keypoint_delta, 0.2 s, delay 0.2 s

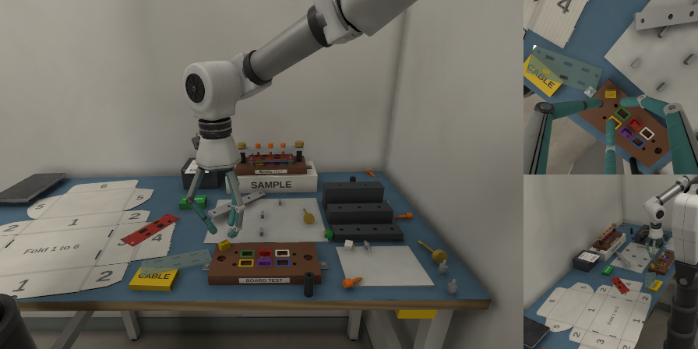R -90 353 524, 0 100 -1, 99 0 16, 35, tips 0 -24 199, 21 12 199, -21 12 200. Base. Camera 435, -2 41 91, 100 4 0

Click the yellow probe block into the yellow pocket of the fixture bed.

R498532502500500500500500498t500500500i500500500m500500499 B500500500
